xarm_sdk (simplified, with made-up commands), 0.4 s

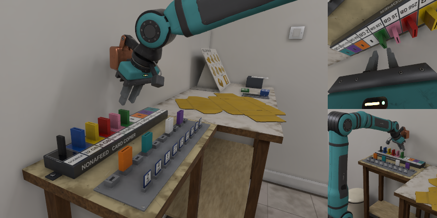R 763 -3 108, 49 -13 -86, 26 97 0, 25. Camera 415 482 258, 41 -87 -29, -90 -44 4
arm.set_servo_cartesian([763.2, -3.5, 107.5, 179.9, 30.1, 164.8])
arm.set_gripper_position(197)

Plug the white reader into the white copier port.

arm.set_servo_cartesian([723.9, -16.3, 112.5, 180.4, 30.1, 143.5])
